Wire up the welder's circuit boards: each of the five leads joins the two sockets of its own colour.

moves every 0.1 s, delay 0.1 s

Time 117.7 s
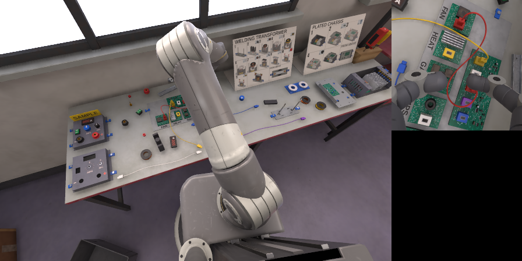C560 R493680402453586483435479573024t500475658i530624658m500522660r470618662e497565337

R506494480508474489500i500501499r500506494
R506495479507473489500
R505496479505473489500
R505497479503473489500
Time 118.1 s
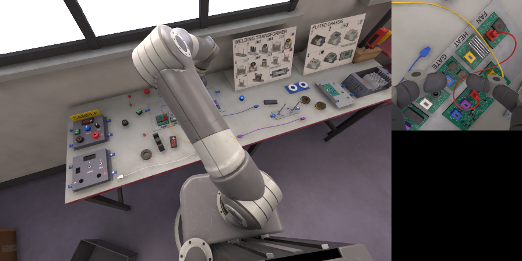C560 R497677393475594479409485539024t500475658i530623658m500522660r470619662e487562327

R505498479501473490500i500502498
R505499478500472490500
R505501477498472490500e477507479
R504502477496473491500e478508480
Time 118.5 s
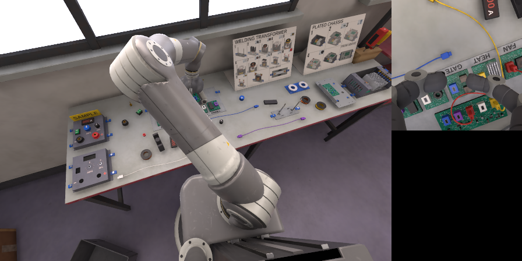C560 R500677383500597474400499498024t500475658i530623659m500522660r470619662e478562317

R504503477495473492500
R504504477494473492500
R504506476492473492500
R504508476490474492500
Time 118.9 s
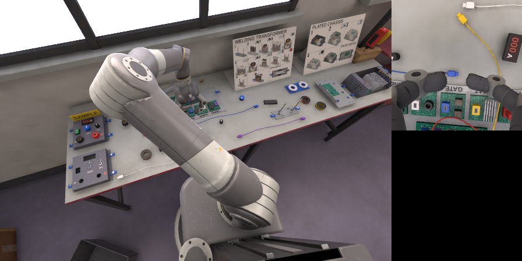C560 R502678372523593470410508456024t500475658i530623659m500522660r470619662e470566309

R504510477488475492500
R505511476487476493500
R504512477487477494500
R504514478486479494500
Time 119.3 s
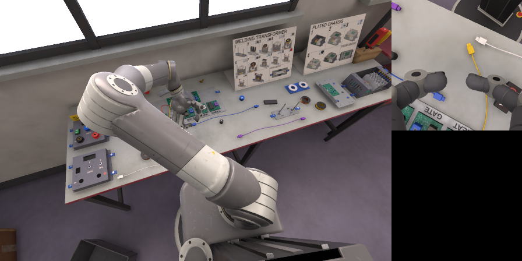C560 R505683362545583466434505425024t500475658i530623659m500522660r470619662e463571303

R504516480487482494500
R503518482488485496500
R504522482490489497500
R504526484493493498500
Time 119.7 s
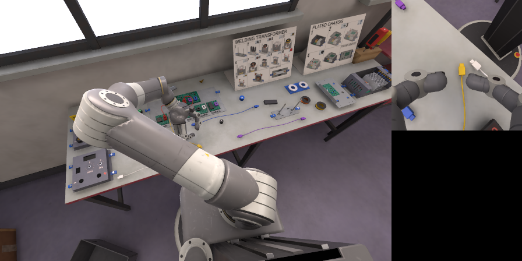C560 R507691353559573464454493411024t500475658i530623659m500522660r470619662e458580301

R503528487497497499500
R502528491
R501523495
R500517498
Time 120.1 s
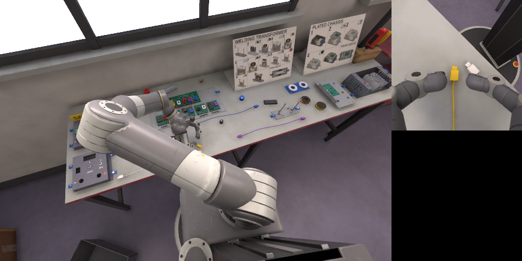C560 R508703349560571464456491410024t500475658i530623659m500522660r470619662e455587302

R500509499
hold
R500500500500500500500
hold
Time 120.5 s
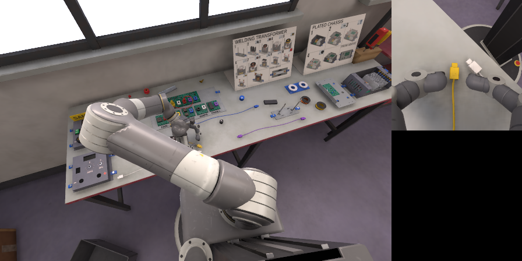C560 R508705349560571464456491410024t500475658i530623659m500522660r470619662e455589302

R501501500t500503500i500502498m500497500
R503504499t500502500i500501499m500497499r500505496
R505508498t500503500i500502498m500498500r500506495
R504511498t500501500i500502498m500497499r500504496
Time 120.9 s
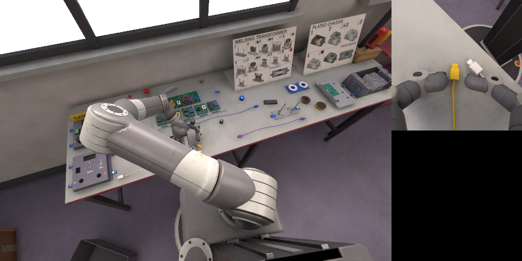C560 R509707348560571464456491410019t500477658i530622660m500520660r470622660e455590302

R503511498t500501500i500503497m500499500r500503497
R501508499i500502498m500497499r500501499
R500506499i500505496m500501500r500502499
hold
